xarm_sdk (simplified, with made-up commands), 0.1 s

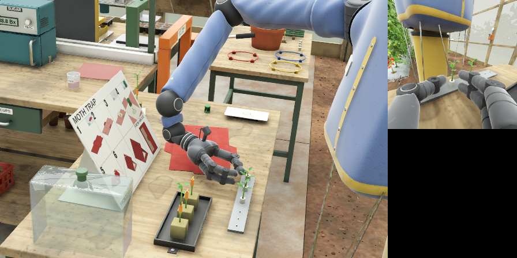R 405 -183 51, -77 61 -17, 62 78 0, 25, tips 0 -25 176, 15 22 178, -15 23 178. Base. Camera 507 1308 879, 2 -91 -42, -100 -5 7
arm.set_servo_cartesian([404.7, -183.2, 51.5, -178.4, -80.2, 139.8])
arm.set_gripper_position(137)
arm.move_thumb(0.0, -24.5, 176.2)
arm.move_index(15.2, 22.2, 177.9)
arm.move_middle(-15.2, 23.0, 177.8)
base.move(0.0, 0.0, 0.0)

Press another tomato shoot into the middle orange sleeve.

arm.set_servo_cartesian([387.9, -169.1, 51.4, -178.8, -80.2, 140.1])
arm.set_gripper_position(94)
arm.move_thumb(0.0, -20.9, 176.2)
arm.move_index(15.2, 17.7, 177.9)
arm.move_middle(-15.2, 19.4, 177.8)
